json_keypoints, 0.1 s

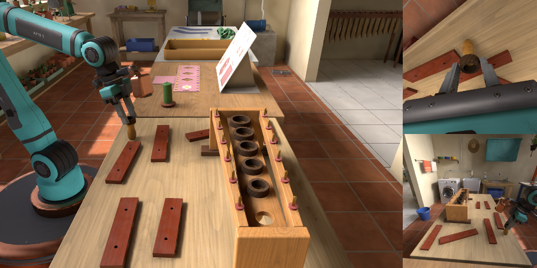R 409 -149 81, 29 -13 -95, 39 92 0, 40. Camera 582 -1049 506, 7 87 -48, 100 -8 0
{"arm": {"points": [374.3, -133.7, 195.0, 397.7, -176.5, 81.4, 421.0, -121.7, 81.1]}}

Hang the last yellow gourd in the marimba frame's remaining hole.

{"arm": {"points": [373.8, -133.7, 195.6, 399.7, -170.9, 82.0, 418.2, -127.4, 81.8]}}
